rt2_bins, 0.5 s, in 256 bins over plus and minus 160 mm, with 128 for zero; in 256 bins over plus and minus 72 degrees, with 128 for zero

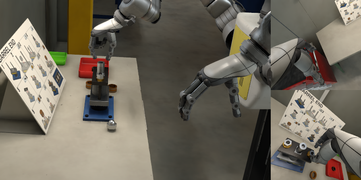R 619 -85 197, 0 -1 -100, 98 -22 0, 17, tips 15 27 135, 16 75 135, 7 47 79, -11 44 71. L 417 531 319, 0 0 -100, -100 0 0, 104, tips 9 10 133, 25 -112 135, 7 -113 135, -11 -113 131. Base. Camera 725 1293 750, -16 -88 -44, -99 13 8

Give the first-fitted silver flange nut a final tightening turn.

0 130 154 144 128 128 165 213 128 128 128 128 128 128 128 128 129 128 128 128 128 128 128 128 128 128 0 128 128 128 128 128 128 128 128 128 128 128 128 128 128 128
